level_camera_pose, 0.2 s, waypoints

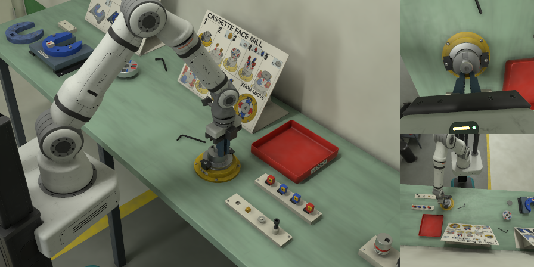R 81 1172 1337, 2 100 0, 75 -1 66, 11. Camera 1255, 0 64 77, 100 -1 0
R520793584502600500575499566011

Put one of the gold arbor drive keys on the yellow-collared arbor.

R520793584501600500575499566024
